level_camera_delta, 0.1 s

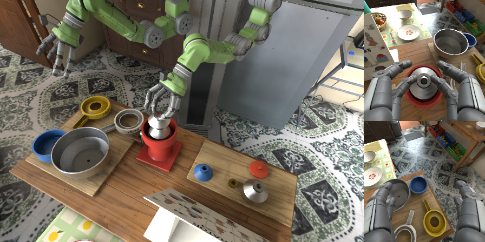R -428 447 623, -53 71 -47, -66 0 75, 126, tips 18 -74 147, 18 74 147, -18 74 147, -18 -74 147. L -59 536 491, -51 70 -51, -71 0 70, 50, tips 18 33 147, 18 -33 147, -18 -21 149, -18 20 149. Base. Camera 807, 4 76 65, 100 -5 0

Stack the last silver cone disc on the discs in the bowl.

R500500500t500500500i500500500m500500500r500500500 L500527500500500500501t500500500i500500500m500508498r500492498 B500500500
